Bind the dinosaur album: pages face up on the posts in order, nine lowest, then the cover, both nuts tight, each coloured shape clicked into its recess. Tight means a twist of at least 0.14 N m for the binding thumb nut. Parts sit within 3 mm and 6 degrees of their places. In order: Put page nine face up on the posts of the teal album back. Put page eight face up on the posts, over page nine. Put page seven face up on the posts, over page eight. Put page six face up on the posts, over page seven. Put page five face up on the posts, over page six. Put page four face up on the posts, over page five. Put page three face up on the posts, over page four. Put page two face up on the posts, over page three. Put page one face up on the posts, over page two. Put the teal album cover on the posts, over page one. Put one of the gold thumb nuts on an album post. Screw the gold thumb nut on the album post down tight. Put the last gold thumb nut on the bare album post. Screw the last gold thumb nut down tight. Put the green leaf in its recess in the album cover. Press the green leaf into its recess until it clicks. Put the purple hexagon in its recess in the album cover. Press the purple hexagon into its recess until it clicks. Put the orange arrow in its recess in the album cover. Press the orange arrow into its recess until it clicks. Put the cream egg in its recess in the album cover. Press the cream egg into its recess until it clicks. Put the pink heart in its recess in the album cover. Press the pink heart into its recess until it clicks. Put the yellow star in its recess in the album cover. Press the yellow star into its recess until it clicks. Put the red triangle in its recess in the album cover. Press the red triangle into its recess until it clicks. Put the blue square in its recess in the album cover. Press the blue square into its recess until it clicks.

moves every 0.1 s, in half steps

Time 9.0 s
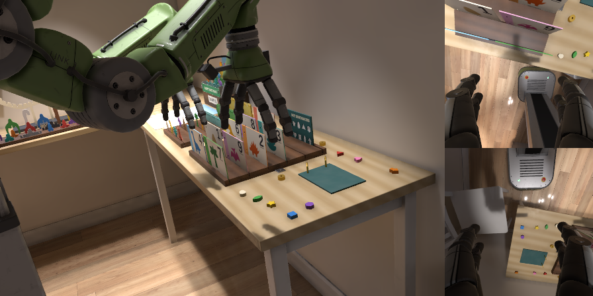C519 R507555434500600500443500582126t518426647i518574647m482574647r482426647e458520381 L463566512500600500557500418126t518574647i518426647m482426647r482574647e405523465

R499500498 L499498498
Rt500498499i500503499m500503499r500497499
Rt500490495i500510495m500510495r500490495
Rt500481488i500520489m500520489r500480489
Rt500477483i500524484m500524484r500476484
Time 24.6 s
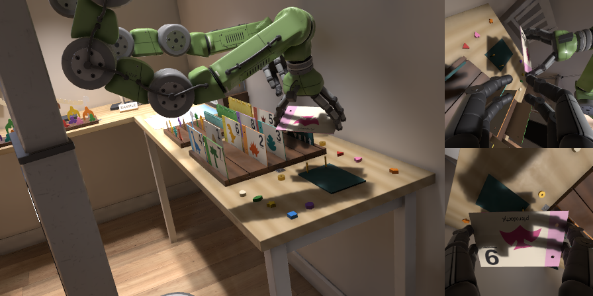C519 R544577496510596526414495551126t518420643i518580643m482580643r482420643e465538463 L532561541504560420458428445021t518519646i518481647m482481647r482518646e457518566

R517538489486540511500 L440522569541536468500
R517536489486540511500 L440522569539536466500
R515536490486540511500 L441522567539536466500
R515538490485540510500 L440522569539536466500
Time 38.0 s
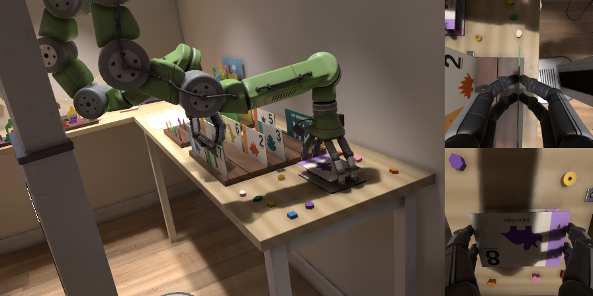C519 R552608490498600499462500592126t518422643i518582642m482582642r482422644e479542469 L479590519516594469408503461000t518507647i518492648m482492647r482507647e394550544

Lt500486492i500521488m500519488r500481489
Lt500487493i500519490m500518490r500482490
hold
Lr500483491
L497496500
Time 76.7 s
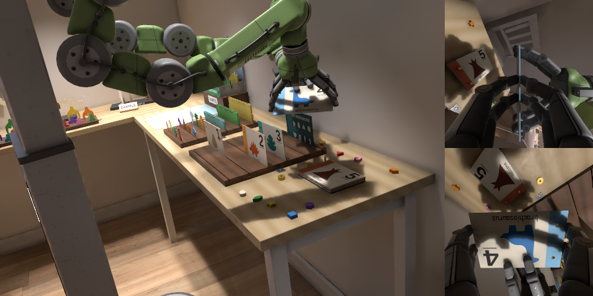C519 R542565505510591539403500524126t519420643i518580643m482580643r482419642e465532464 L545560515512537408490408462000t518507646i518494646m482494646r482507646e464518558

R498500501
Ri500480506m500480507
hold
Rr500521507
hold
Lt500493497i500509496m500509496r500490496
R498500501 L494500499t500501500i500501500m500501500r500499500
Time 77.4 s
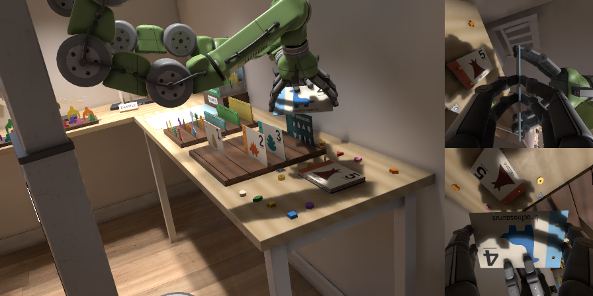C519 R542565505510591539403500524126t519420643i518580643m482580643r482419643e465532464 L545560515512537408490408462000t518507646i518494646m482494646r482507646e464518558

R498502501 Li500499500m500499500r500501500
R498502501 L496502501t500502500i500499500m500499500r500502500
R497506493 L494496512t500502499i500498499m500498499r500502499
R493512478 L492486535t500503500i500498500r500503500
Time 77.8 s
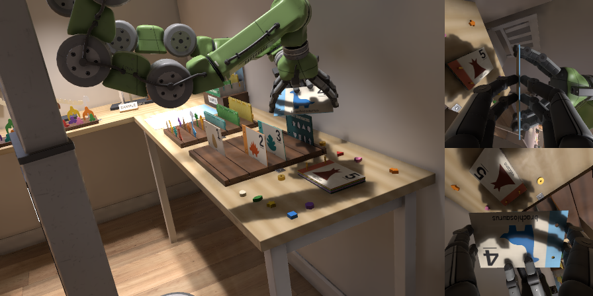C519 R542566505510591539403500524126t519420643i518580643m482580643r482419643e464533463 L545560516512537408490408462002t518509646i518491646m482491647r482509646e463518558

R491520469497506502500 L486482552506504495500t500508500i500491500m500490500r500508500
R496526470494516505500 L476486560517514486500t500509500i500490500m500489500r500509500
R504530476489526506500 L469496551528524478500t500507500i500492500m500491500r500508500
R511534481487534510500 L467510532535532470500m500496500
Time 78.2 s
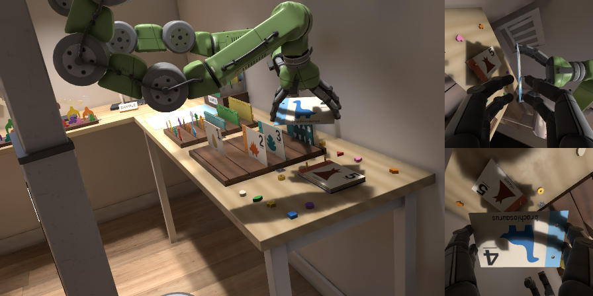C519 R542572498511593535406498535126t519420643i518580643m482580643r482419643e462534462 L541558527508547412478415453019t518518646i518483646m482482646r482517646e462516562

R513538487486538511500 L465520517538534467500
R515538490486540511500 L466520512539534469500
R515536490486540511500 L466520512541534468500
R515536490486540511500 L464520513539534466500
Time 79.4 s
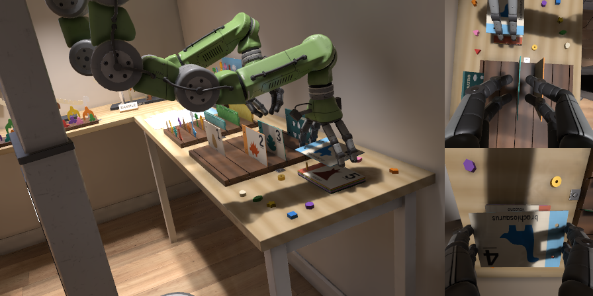C519 R552599491501600501460500592126t519420643i518580643m482580643r482419643e478539469 L521578537515594469409501460021t518519646i518482646m482481646r482519646e437538549

R499538498498506501500 L496562501503502498500
R500532500 L497554500
R498522501 L497538500
R497508500 L496516501
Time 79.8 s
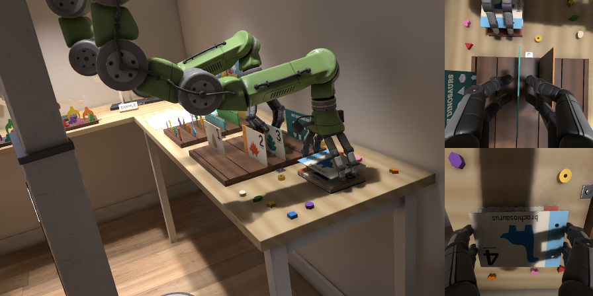C519 R553606491500600500462500593126t519420643i518580643m482580643r482419643e479541469 L521590537516594470408503461021t518519646i518482646m482481646r482519646e435542548

Rt500511504r500522507
R497498500
hold
R498500501498500501500t500512505i500479507m500479507r500524508 Lt500496500i500504500m500504500r500496500
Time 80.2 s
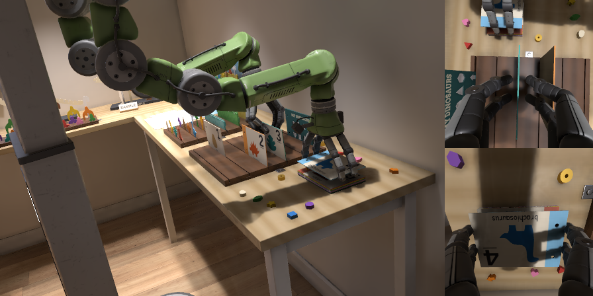C519 R552606491500600500462500593126t519419643i518579643m482580643r482419643e478541469 L521590538516594470408503460021t518519646i518482646m482481646r482519646e435542548

R496502501495500504500 L500500500
R494502499494500505500 Lm500504500
R496502498 Lt500496500i500504500m500505500r500496500
R499502498 L497498500t500496500i500504500r500496500e500512500
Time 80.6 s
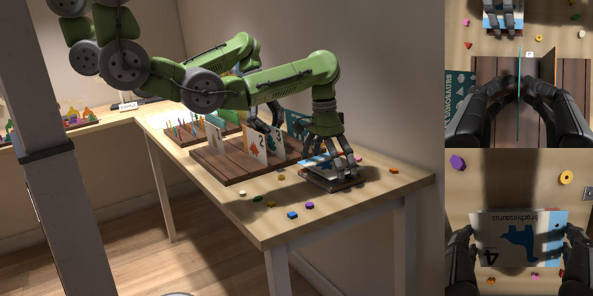C519 R552607491497600497462502593126t519419643i518579643m482580643r482419643e480540470 L521590538516594470408503460013t518514646i518486646m482485646r482515646e435542548

R498502501 Lm500505500r500496500
R497500502 Lt500496500i500504500m500505500r500496500
R494500502 Lt500496500i500504500m500505500r500496500
R494500499 Li500504500m500505500r500496500
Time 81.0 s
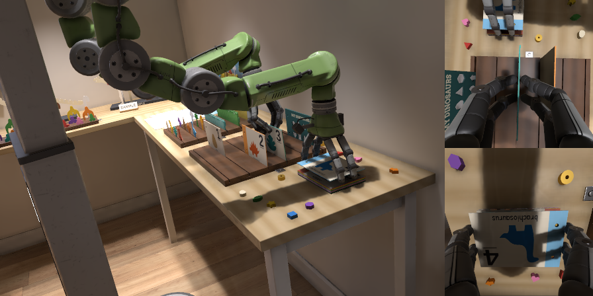C519 R552608491497600497462502593126t519419643i518579643m482580643r482419643e480540470 L521590537516594470408503460003t518509646i518490646m482491647r482511646e435543548

R498500497 Lt500496500i500504500m500505500r500496500
Lt500501500i500504500m500501500r500496500
R500502500 Li500504500m500500499r500496500
R498502501 Lt500495498i500506497m500508496r500494497
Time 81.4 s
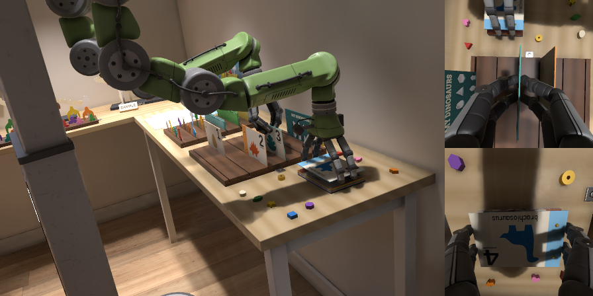C519 R552608491497600497462502593126t519419643i518579643m482580643r482419643e480541470 L521590537516594470408503460000t518509647i518493647m482492647r482508647e435543548

Lt500489495i500513493m500516492r500487493
Lt500485493i500519489m500521489r500481489
Lt500487494i500518490m500520490
Lr500482491
Rt500512504r500525508
hold
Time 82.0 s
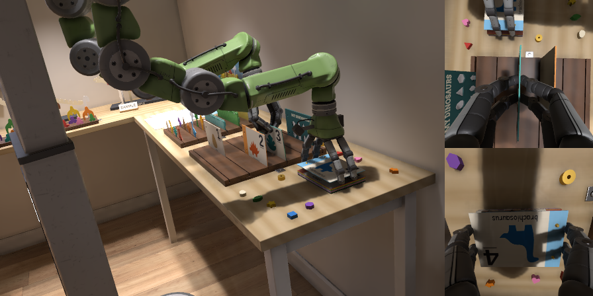C519 R552608491497600497462502593126t519419643i518579643m482580643r482419643e480541470 L521590537516594470408503460000t518507646i518494646m482494646r482507646e435543548

L500498500
hold
hold
hold
R498504501 L496476501500500497500
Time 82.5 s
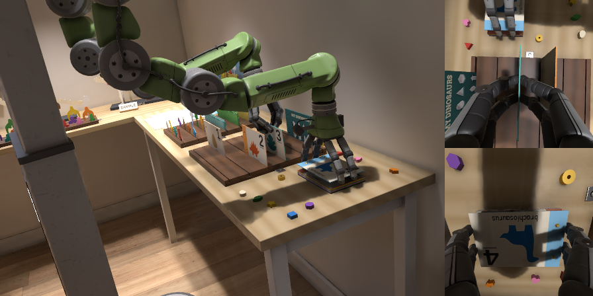C519 R552608491497600497462502593126t519420643i518579643m482580643r482420643e480541470 L522590537516594470408503460000t518507646i518494646m482494646r482507646e436543548

R498508501 L496450501
R497506500e503500500 L497424500500500500500e514480502
R496502501 L497410500e522472503
R497500500 L500416500
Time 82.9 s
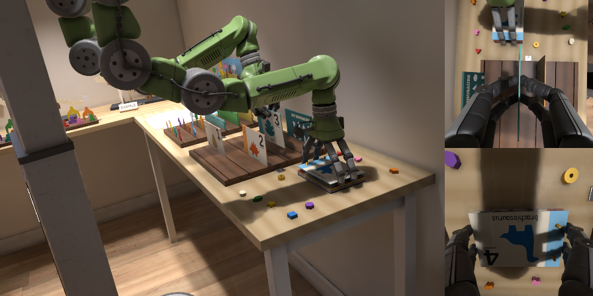C519 R552610491497600497462502593126t519420643i518579643m482580643r482420643e480541470 L521576537517594470408504460000t518507646i518494646m482494646r482507646e437539548

R499502498 L498440501
R497508500 L497468500
R498512501
R498510501
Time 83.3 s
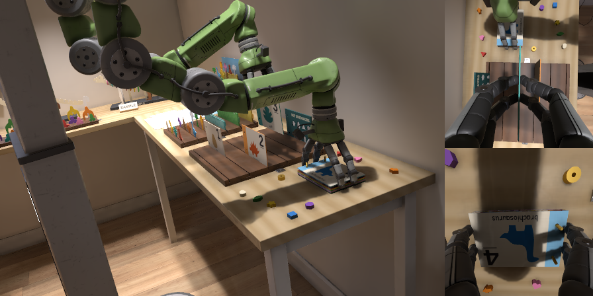C519 R552612491497600497462502593126t519420643i518579643m482580643r482420643e480541470 L521568537516594470408503461000t518507646i518494646m482494646r482507646e439535549

hold
Rr500526508
Re497512500
hold
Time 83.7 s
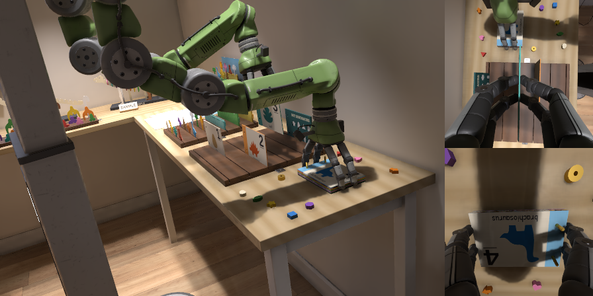C519 R552612491498600497462502593126t519420643i518579643m482580643r482420643e480541470 L521568537516594470408503461000t518507646i518494646m482494646r482507646e439535549

hold
R497498500t500509504i500484506m500485506r500519507 L498490501498500501500
Rt500503501i500495502m500495502r500506503 L498480501497498502500
Rt500499500i500501500m500501500r500499500 L498476501495496504500
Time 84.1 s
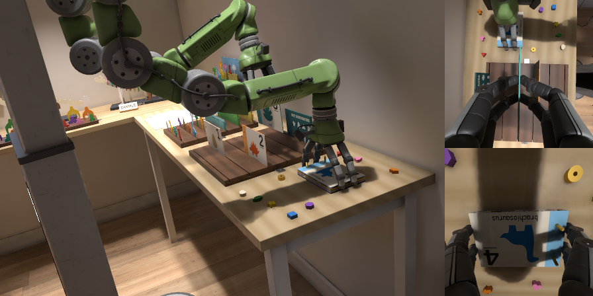C519 R552612491497600497462502593126t519419643i518580643m482580643r482419643e480542470 L522566537516594469408502460000t518507646i518494646m482494646r482507646e440534549

Rt500499499i500501499m500501499r500499499 L497478500495496504500
Rt500498499i500502499m500502499r500499499 L497478500495496504500
R499492498t500498498i500502498m500502498r500498498 L497480500495496504500
R497470500t500494496i500506496m500506496r500495496 L502484499492494506500
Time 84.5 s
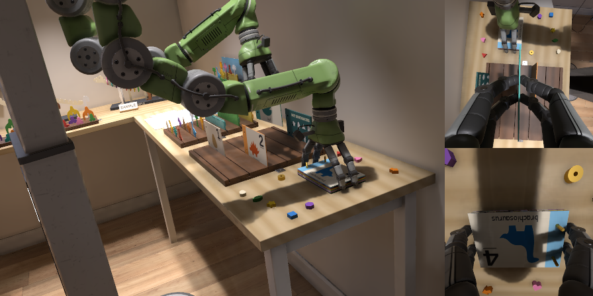C519 R552612491497600497462502593126t519417641i518582641m482583641r482417641e480542470 L522562537514593466410498457000t518507646i518494646m482494646r482507646e441531550

R497442500502498499500t500489492i500512492m500512492r500488492 L506486498489490509500
R488414494506486495500i500510493m500510493r500490493 L509484495481484515500
R478398485509472493500i500507495 L515484493475480520500
R467400475516458488500i500503498 L523494487470474527500t500487493i500517491r500483491
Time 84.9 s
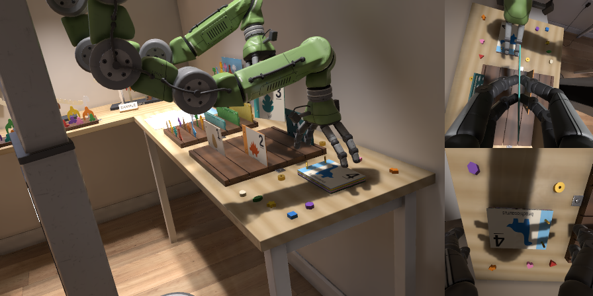C519 R550595489501600501453500588126t519406634i518593634m482593634r482407634e475539467 L524559536508589455416482449000t518507646i518494646m482494646r482507646e446525552

R461412470520448484500 L529508482464468532500
R459418468520442484500 L533514481459466532500e544484523
R461420470520442484500e453486479 L533516481459464532500e540490524
R460420476522442483500 L535518483461464534500e536490523
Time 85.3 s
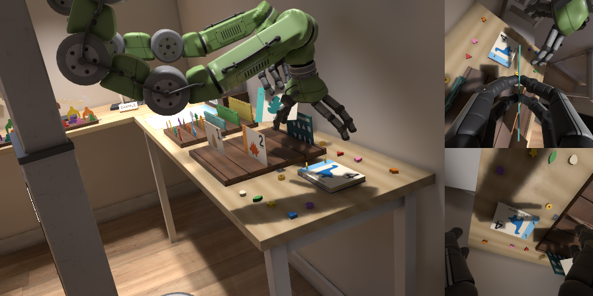C519 R542577483510598518422497562126t519406633i518594634m482593634r482406634e462536462 L531561531501574433438448441000t518506646i518494646m482494646r482507646e455520557

R466420489523442484500 L533518481461464534500
R485426532518452488500 L532516482461464531500
R503440574513462490500 L531516478461464531500
R515464598509474493500 L534506465462466530500
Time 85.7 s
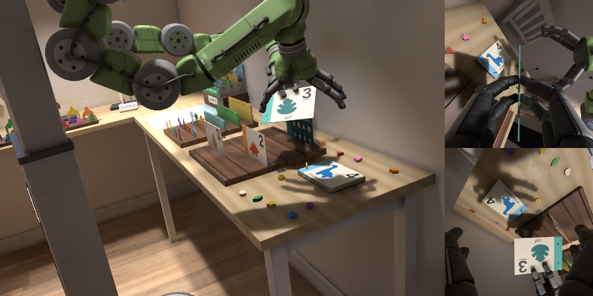C519 R539562490511593535405500531126t519406633i518594634m482593634r482406634e461532461 L539564526505552415470419449000t518506646i518494646m482494646r482507646e462517561

R520490599507486497500 L532494454467470526500
R515518570504494499500 L524482450478480517500
R506534536 L513476456489490509500
R500526513 L503480472495496504500
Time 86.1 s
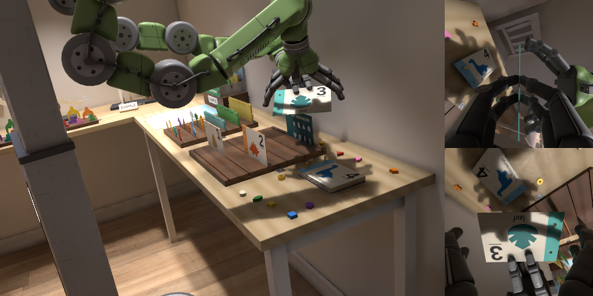C519 R543564505509592539403500524126t519406633i518594634m482593634r482406634e466534464 L545561517511538408490409461000t518506646i518494646m482494646r482507646e465516558

Li500517492m500520490
hold
hold
hold
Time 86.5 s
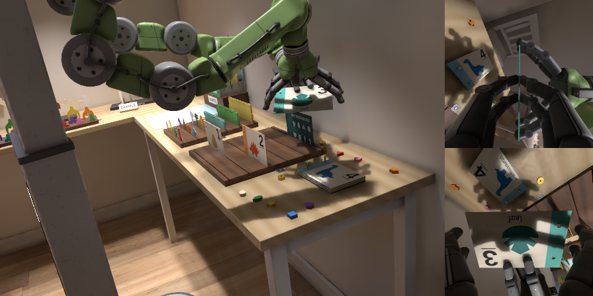C519 R543565506509592539403500524126t519406633i518594634m482593634r482406634e466534464 L545560515512537408490408462000t518506646i518494646m482494646r482507646e464516558

hold
hold
hold
R496498498
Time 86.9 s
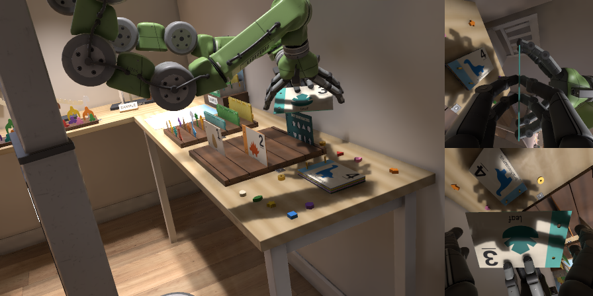C519 R543565506510592539403500524126t519406633i518594634m482593634r482406634e466534464 L545560515512537408490408461000t518506646i518494646m482495646r482507646e464516558

L494498499
R497498500
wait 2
R497498500t500507506i500494504m500494505r500506505
R498496497t500513509i500489508m500488508r500512508
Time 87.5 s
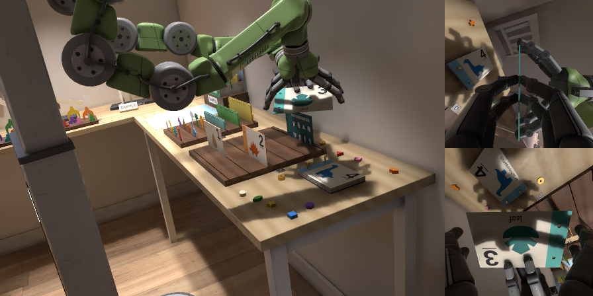C519 R543565505510592539403500524126t519407634i518593634m482593634r482407634e466534464 L545560515512537408490408461000t518506646i518494646m482495646r482507646e464517558

Rt500514510i500488508m500488508r500512508
Rt500514508i500489507m500488507r500511507
Rt500510506i500487507m500488507r500512507
Rt500498498i500499500m500501499r500511505
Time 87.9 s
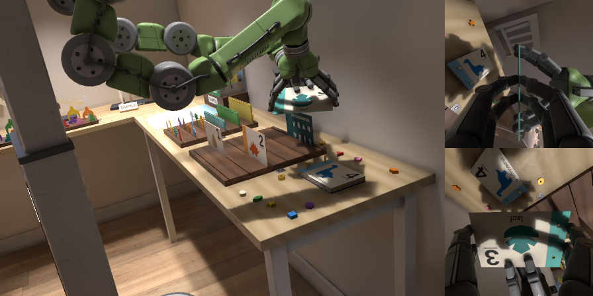C519 R543565505510592539403500524126t519420644i518583642m482583642r482419643e466534464 L545560515512537408490408461000t518506646i518494646m482494646r482507646e464517558

Rt500500499i500495502m500496502r500503501
Rt500506501i500488504m500488504r500509503 Li500517491m500521489r500483492
Rt500511504i500479508m500480508r500518506
Rt500512504i500479507m500480507r500521506
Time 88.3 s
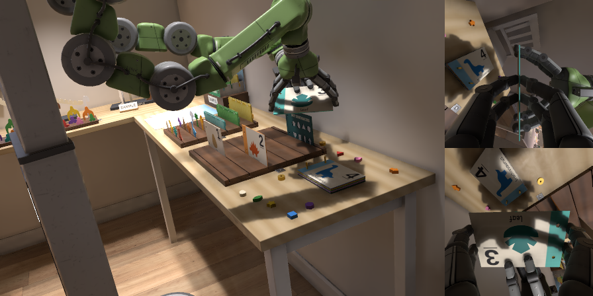C519 R543565505510592539403500524126t519420643i518581642m482581642r482420643e466534464 L545560515512537408490408461000t518506646i518494646m482494646r482507646e464517558

Ri500481507r500521507 L496498501t500493497i500509496m500511495r500491496
R497502502 Lt500499500i500500501m500501500r500499500
L496500501t500501500i500499500m500499500r500501500
R497502500 Lt500502500i500499500m500499500r500502500
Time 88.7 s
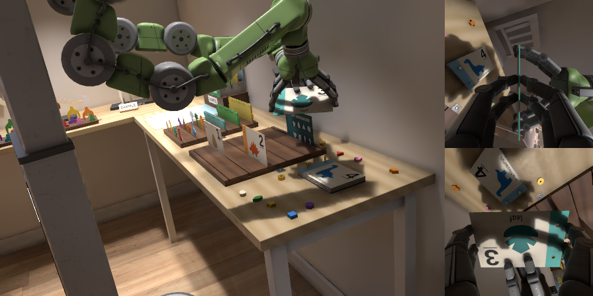C519 R543565505509592539403500524126t519421643i518581642m482581642r482420643e466534464 L545560515512537408490408461000t518508646i518492647m482493647r482508647e464517558

R495506491 L496496511t500502499i500498499m500499499r500502499
R491512476498502501500 L492486532t500503499i500498499m500498499r500503499
R492520468497508502500 L482482551506504495500t500509500i500490499m500490499r500508500
R498526471494516505500 L467486557516514485500t500509501i500490501m500487500r500509501
